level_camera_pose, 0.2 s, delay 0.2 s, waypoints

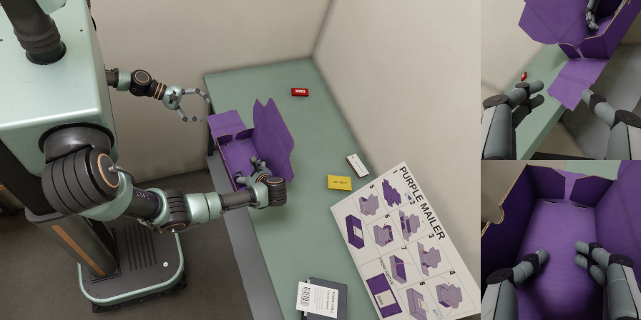R 132 1114 611, -26 69 68, 87 -14 48, 39, tips 0 -28 145, 12 28 146, -12 27 147. L -35 1068 827, 93 34 -14, -34 62 -71, 54, tips 0 39 145, 12 -32 146, -12 -32 146. Base. Camera 1136, 8 86 50, 100 -10 0
R533778403474569568587486548039t500500500i500500500m500500500 L491767457593534486466562429054t500500500i500500500m500500500 B500500500

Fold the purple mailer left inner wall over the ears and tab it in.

R533782403475569568586485548042t500497501 L491780460593535488467563429053t500497500i500497500m500497500
